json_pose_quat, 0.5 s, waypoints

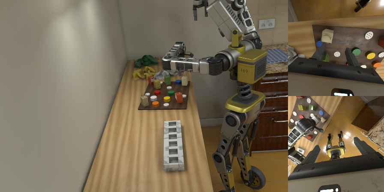R 390 -103 519, 0 0 -100, 0 -100 0, 110. L 465 64 135, 0 0 -100, -45 89 0, 62. Base. Camera -892 1531 974, 70 -56 -45, -67 -74 -13
{"right": {"position": [0.390, -0.103, 0.519], "rotation": [0.001, -1.000, 0.001, -0.001], "gripper": 0.110}, "left": {"position": [0.465, 0.064, 0.135], "rotation": [0.002, -0.232, 0.973, -0.001], "gripper": 0.062}, "base": [0.000, 0.000, 0.000]}

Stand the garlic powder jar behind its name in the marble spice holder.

{"left": {"position": [0.472, 0.025, 0.136]}}
